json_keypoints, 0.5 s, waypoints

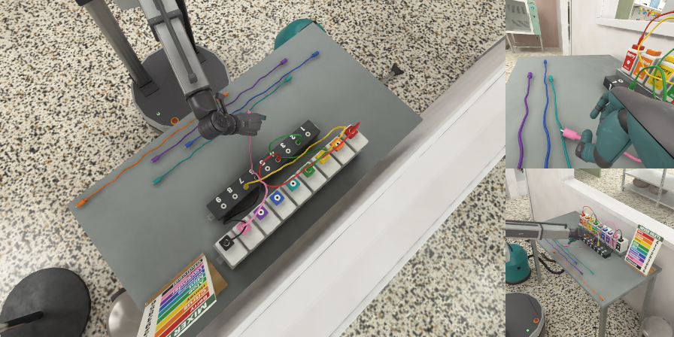R 658 23 51, -40 31 -87, 63 78 -1, 8, tips 18 29 104, 18 67 106, 6 36 87, -9 31 78, -18 33 70. Base. Camera 1008 -258 948, -20 18 -96, 61 79 2
{"arm": {"points": [705.6, -13.8, 154.4, 649.4, 12.2, 50.7, 666.7, 33.7, 50.4], "thumb": [17.7, 28.9, 104.0], "index": [18.1, 67.2, 105.6], "middle": [6.3, 35.9, 86.6], "ring": [-8.6, 31.2, 78.4], "little": [-18.4, 32.7, 70.1]}, "base": [0.0, 0.0, 0.000]}

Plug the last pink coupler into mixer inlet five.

{"arm": {"points": [707.5, -15.1, 128.3, 650.2, 11.3, 25.2, 667.3, 33.7, 25.3], "thumb": [17.8, 28.1, 103.9], "index": [18.1, 66.9, 105.5], "middle": [5.9, 35.5, 85.9], "ring": [-8.6, 31.0, 77.6], "little": [-18.2, 32.8, 70.4]}}
